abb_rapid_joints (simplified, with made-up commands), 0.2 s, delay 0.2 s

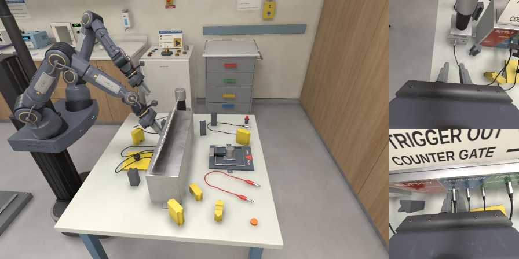R joints -21 50 -17 88 -40 17 43, 646 -126 925, 55 0 -84, 0 -100 0, 10. L joints -2 26 21 110 -70 38 68, 526 122 1026, 54 0 -84, 0 -100 0, 25. Torso joints 542. Base. Camera 936 -1037 1574, -10 82 -57, 99 10 -4
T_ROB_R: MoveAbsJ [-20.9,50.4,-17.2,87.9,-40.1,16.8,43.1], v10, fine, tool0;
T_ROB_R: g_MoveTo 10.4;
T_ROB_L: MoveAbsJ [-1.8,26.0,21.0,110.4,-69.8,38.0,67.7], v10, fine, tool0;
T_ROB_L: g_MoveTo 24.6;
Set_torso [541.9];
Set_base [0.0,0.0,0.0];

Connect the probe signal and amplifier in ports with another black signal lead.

T_ROB_R: MoveAbsJ [-20.2,50.8,-16.6,86.7,-39.9,17.2,42.5], v30, fine, tool0;
T_ROB_R: g_MoveTo 0.0;
Set_base [0.2,0.0,0.0];
